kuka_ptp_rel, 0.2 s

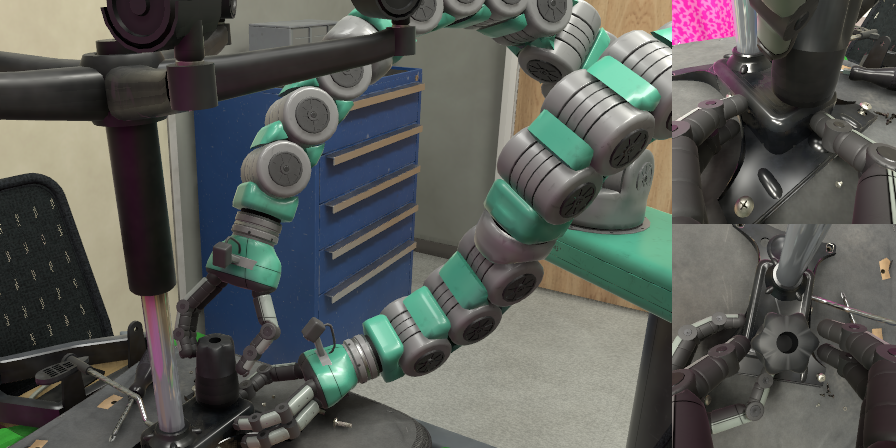R joints -18 17 11 19 5 9 36, 818 -67 837, 44 27 -86, 69 -71 13, 56, tips 0 -37 145, 12 36 147, -12 36 146. L joints -44 20 27 27 -7 -22 65, 794 -46 763, 95 -14 -29, -14 -99 0, 55, tips 0 30 145, 12 -38 147, -12 -46 146. Camera 1036 697 1281, -42 -85 -33, -90 44 1

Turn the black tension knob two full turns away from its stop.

R: PTP_REL {A1 -4.11, A2 1.04, A3 4.63, A4 -2.80, A5 2.62, A6 4.33, A7 -18.94}
L: GRIP(40.6)
